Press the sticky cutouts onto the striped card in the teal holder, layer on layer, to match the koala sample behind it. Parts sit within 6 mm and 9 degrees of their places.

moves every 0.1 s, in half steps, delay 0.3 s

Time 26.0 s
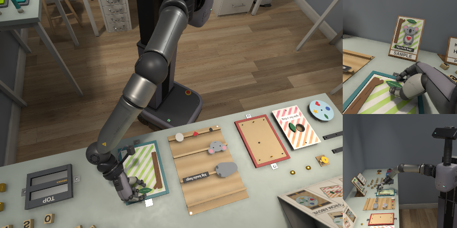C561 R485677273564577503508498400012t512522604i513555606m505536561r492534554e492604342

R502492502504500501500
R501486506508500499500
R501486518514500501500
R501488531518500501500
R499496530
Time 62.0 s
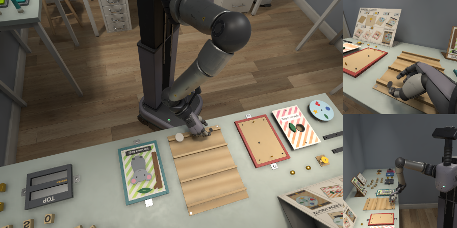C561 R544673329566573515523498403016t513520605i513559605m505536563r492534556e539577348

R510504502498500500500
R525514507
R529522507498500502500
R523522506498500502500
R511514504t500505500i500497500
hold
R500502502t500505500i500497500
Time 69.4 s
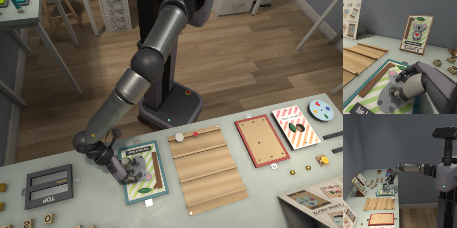C561 R479674290564573523526507404014t513520604i513557605m505537563r492534555e489602343

R535466533498524500500i500508499
R551468554496536501500i501501500
R563474568494546501500i501498500
R569480578493550503500
R570488582494550501500
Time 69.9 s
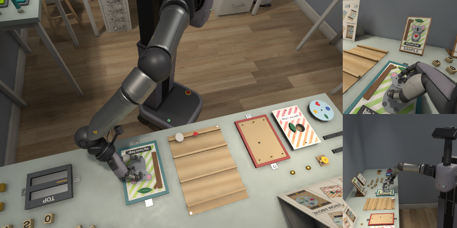C561 R482670293566573518518507402027t513513604i512568605m505537563r492534555e501595340

R572494582496550501500
R574500583496548499500
R576506583496548501500
R575512581496548501500
R571516578496550501500
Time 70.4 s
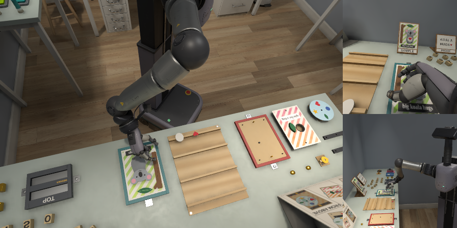C561 R495667306567574493487502401027t513512604i512567606m505537563r492534555e517584341

R561520568498544502500
R545524553498536500500
R528524534498524500500
hold
R507508507500506500500
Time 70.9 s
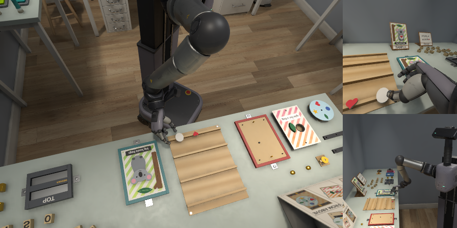C561 R510670320560573468454499411027t513512604i512567606m505537563r492534555e526575345

hold
R502500502
hold
hold
hold
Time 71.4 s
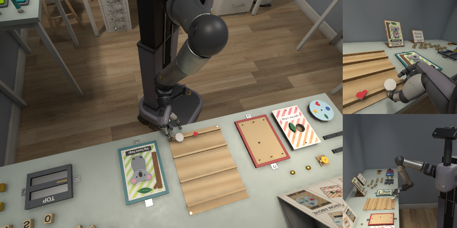C561 R513673324556573461444498417027t513512604i512567606m505537563r492534555e525577344

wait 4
R500500502
hold
hold
hold
R512510492500500502500
R521520484502500502500
R521524484
R514520490t500504500i500496500
Rt500505500i500495500
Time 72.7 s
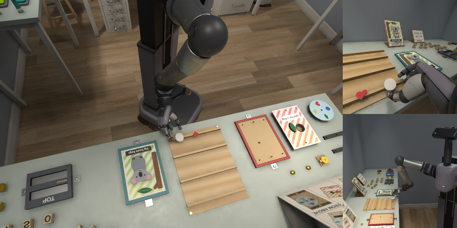C561 R513673324556573461444498417027t513512604i512567606m505537563r492534555e525577344

Rt500505500i500495500
R502500502498498500500t500501500i500498500m500500499
Rt500501500i500498500r500500499
Rt500502500m500500499
R500498500498500498500i500498500m500500499
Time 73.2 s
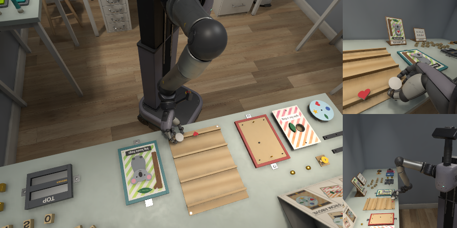C561 R516677322555574461444498417020t513516605i513562606m505537563r492534555e525579343

hold
Ri500498500
hold
R502496502
R502488502
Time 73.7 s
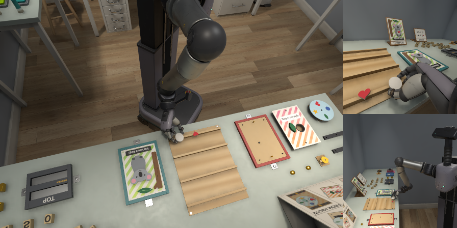C561 R516677322556573461445498417020t513517605i513561606m505537561r492534554e525580343

R498478500
R487468494
R473462483
R447462466
R424464450
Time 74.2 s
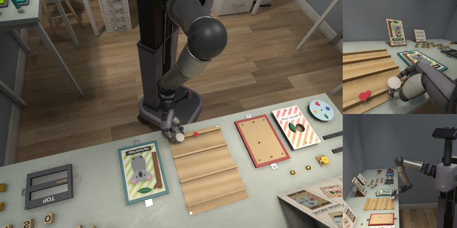C561 R516675321556573461445498417019t513517605i513561606m505536561r492534554e525577344

R408472438
R400478435
R398484433e466518488
R398490435
R402498437
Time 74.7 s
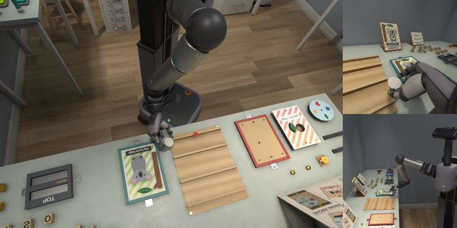C561 R501668311557573461445498417019t513517605i513561606m505536561r492534554e522574345

R409506441m500500501
R429516455
R451522469500502502500
R475520483
hold
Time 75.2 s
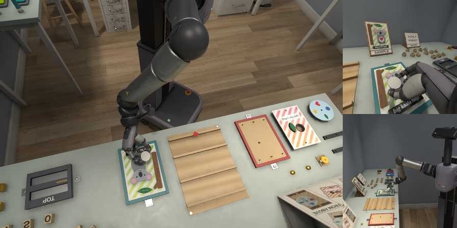C561 R481668298557573461445498417019t513517605i513561606m505536561r492534554e512580342

hold
R500500502
hold
hold
R501508504500514500500
R501520508500528500500
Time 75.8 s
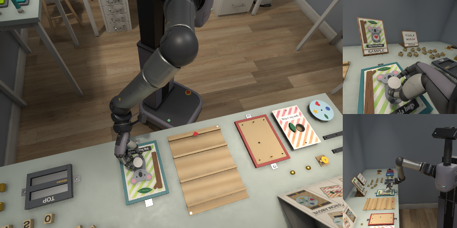C561 R478671296556573461444498417019t513517605i513561606m505536562r492534554e509583341

R502524511500528498500
R503522509
R501514504
R502510502t500501500
Ri500499500
Rt500499500i500501500
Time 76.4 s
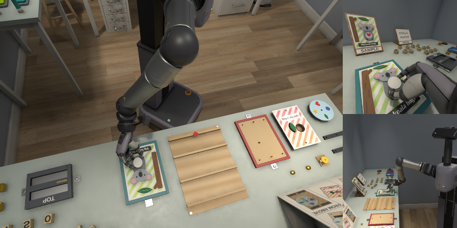C561 R478675297551573454434498425019t513517605i513561606m505536562r492534554e509583341

Rt500497500i500502500
Rt500496500i500504500
Rt500495500i500505500
Rr500500501
Rt500498500
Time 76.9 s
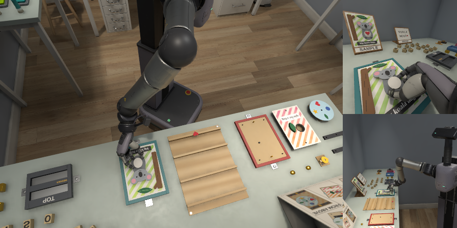C561 R478676297551573454433499425020t513516605i513562606m505536562r492534554e508584341

Rt500500499
R502490500502500498500t500501500m500500501
R504484503507500495500i500499500
R516482515512500490500
R527486529514500488500
R529494530
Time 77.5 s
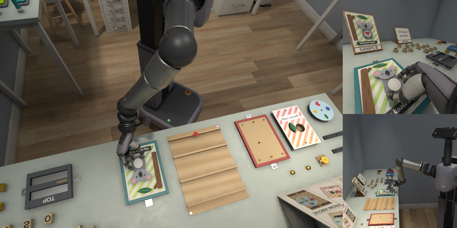C561 R478676297551573454433500425027t513512604i513567606m505536562r492534555e509583341

R522502522505500495500
R512512510
R505516505
R502512502
hold
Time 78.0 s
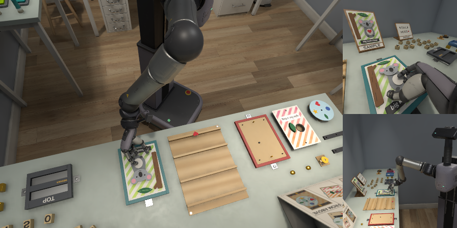C561 R482674301555573459434508426026t513513605i513566606m505536563r492534555e511580342

Ri499501499
Ri498501499
hold
hold
R502494502i497501500
R504482503t500504500i498497501
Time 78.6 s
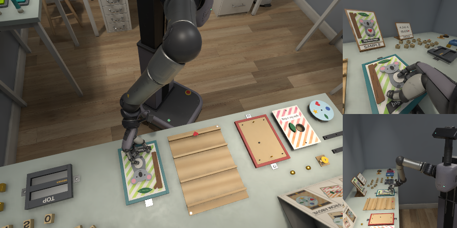C561 R482675301555572458434508426026t513513605i514566605m505536563r492534555e511581342

R517472509502498500500t500505500i499496501
R535464521500494502500t500505500i501495500
R568464539497490504500t500501500i501497500
R596470556495488503500t500501499i500497499m500500499
R614480565493486503500t500502500i500497500m500500499
R621486571493484503500i500499500
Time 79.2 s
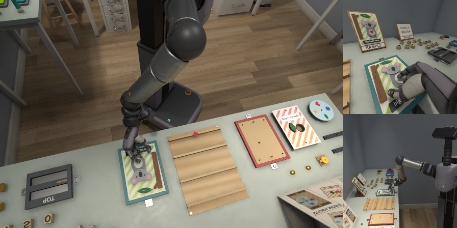C561 R485671303555573460435508425020t513517605i513562606m505536563r492534555e516576343

R623494571493484505500t500501500r500500499e556484518
R621500571493484505500i500499500m500500501r500500501e556492516
R618508568493484505500t500501500i500498500m500501500r500500499e551504511
R611514563493484505500m500500499
R586522550495488503500i500499500m500500501r500500501
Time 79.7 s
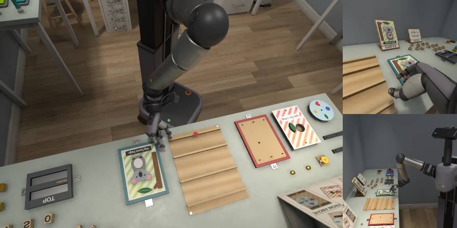C561 R506668315557573462442503419017t513519605i513560605m505536562r492534555e525571347

R559528535498490502500m500500501r500500501
R533522520
R517514509498496500500
hold
hold
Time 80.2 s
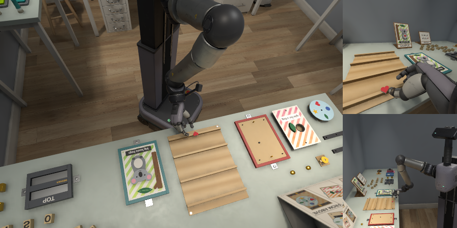C561 R527672327558573465450498413015t513520605i513558605m505537562r492534556e534575347

hold
R500498502
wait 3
R513510494502500502500
R525520486503500505500
R525524486
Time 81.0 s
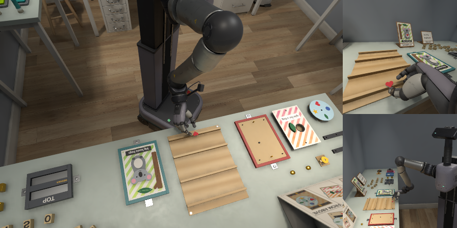C561 R529673328559573465451498413015t513520605i513558605m505537562r492534556e534576347

R516518493t499504500i499496500
R504510499t500505500i500495500
R500504502498500500500t500505500i500495500
R500500502t500502500i500498500m500500499r500500499
R502500502498500498500
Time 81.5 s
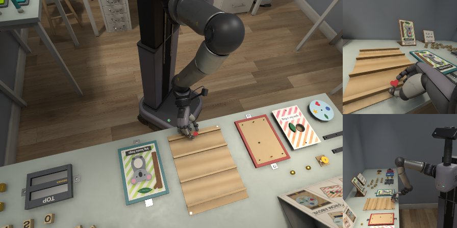C561 R532677326557574466451498413013t513522605i513557606m505537562r492534556e535577347

Rt500501500i500498500m499500500r500500501
Rm500500501r500500501
Ri500497499
R500498502498500498500
Ri500497499
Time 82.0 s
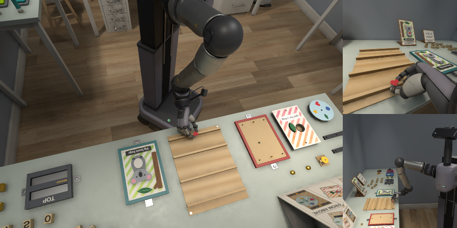C561 R532677326558574465451498413008t513525605i513555606m505537562r492534556e535578346

R502494502500500500500i500496499
R502486502
R498476502t499502499
R485470493
R469464482
R437464466
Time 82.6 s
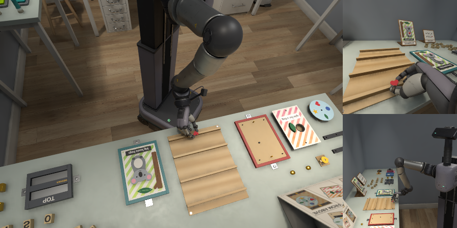C561 R532676326558573465451498413008t513524605i513553605m505537563r492534556e535577347

R411466451t500503500
R391470441
R383476438t501502500i500498500m500500499r500500499e460504487
R381480438i500499500
R381486438m500500498
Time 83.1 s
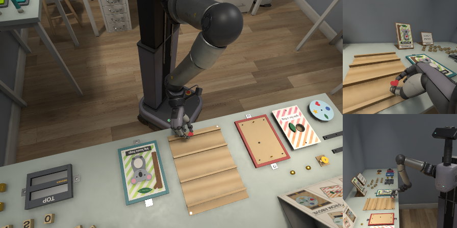C561 R521669320559573465451498413008t512524605i513553605m505537563r492534556e530571347

R384490436t500501499r500500499
R383496438
R387500439
R394506444
R416514456
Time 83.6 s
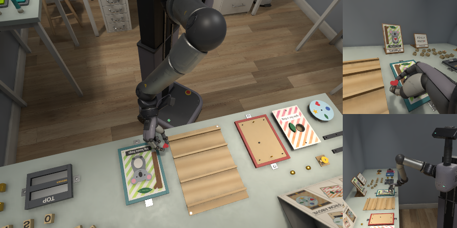C561 R499666308559573466451498413008t513524605i513554606m505537561r492534555e522574345

R442520471
R468516484
hold
hold
hold
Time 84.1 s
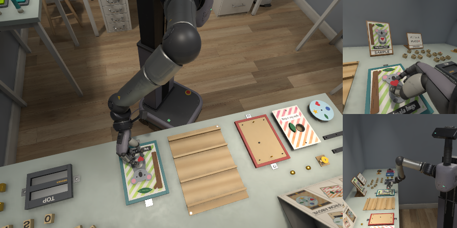C561 R479669296559573466451498413009t512524604i513553606m505537561r492534554e508583341

hold
hold
R504512501500504500500
R504522499498508500500
R502528500
R500522500
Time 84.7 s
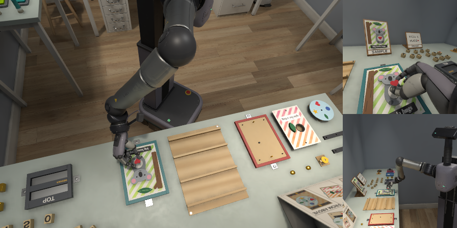C561 R478670296558573465451498413009t512524604i513553606m505537561r492534554e508583341

R500516502
R502508500
R502504502t500501500i500499500
Rt500499500i500501500
Rt500498500i500502500
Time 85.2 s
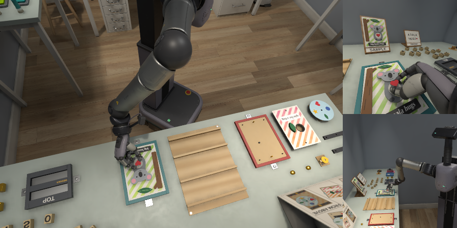C561 R478675295557573463448497415009t512524604i513553606m505537561r492534554e505585341

Rt500496500i500504500
hold
hold
hold
hold
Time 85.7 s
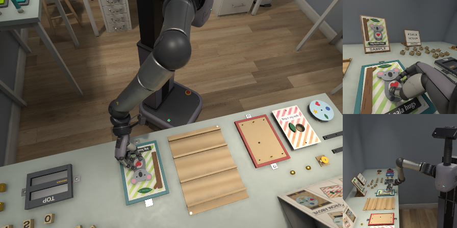C561 R478675295557573463448497415012t512522604i513556606m505537561r492534554e505585341

R502492500504500499500t500501500i500501500m500500501r500500501
R503484505509500496500t500501500
R509484516514500492500t500500501
R517488528516500491500t500499500m500500501
R517496530
R514504521
R508510512
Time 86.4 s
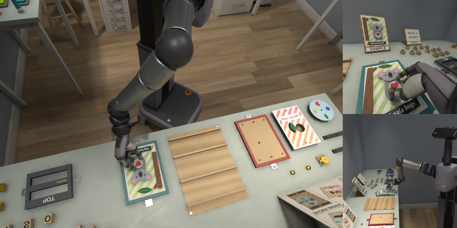C561 R479673297559573466448503415015t512520605i513558606m506537562r492534555e508583341

R503514505
R501512504
hold
hold
hold
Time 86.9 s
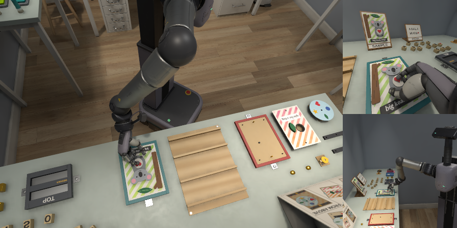C561 R480674300561573469448507415015t512520604i513558606m506537562r492534555e508583341

R502496500i498500499
R502484502t500496500i497505499
R503464509t500488500i497515499
R503444517t500480500i498523499
R504422533t500477500i500522500
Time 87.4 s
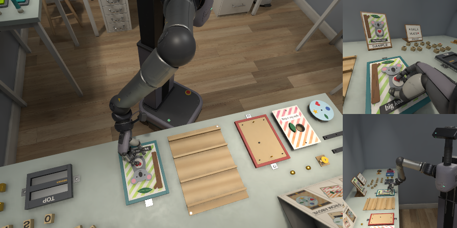C561 R480674300561573469448507415016t512519604i513559605m506537562r492534555e508583341

R504406543t500480499i502515500
R505402550500500498500i502508499
R505410550
R505436542
R503462529
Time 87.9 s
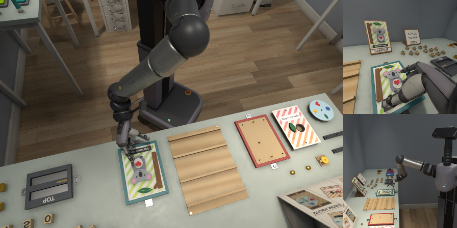C561 R481659306561573469448507415058t512491604i512587604m506537562r492534555e517574344

hold
R501494506
R501498504
hold
R502498502
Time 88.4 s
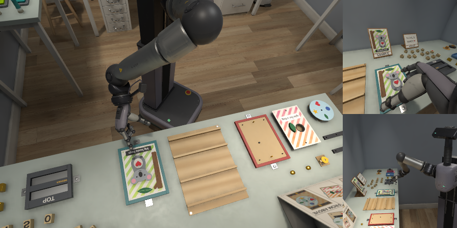C561 R481650312561573469448508415061t512490603i513589604m506537562r492534555e520570346

hold
hold
hold
hold
hold
